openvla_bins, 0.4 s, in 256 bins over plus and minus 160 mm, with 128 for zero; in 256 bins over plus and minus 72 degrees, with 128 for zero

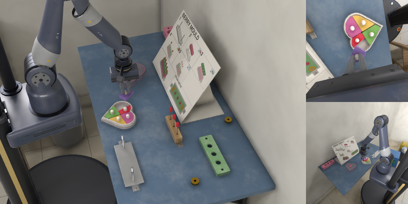R -113 -48 1720, 2 71 70, -98 15 -13, 13. Base. Camera 2063, -3 -71 -70

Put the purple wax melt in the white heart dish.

110 150 136 128 151 150 0 128 128 128
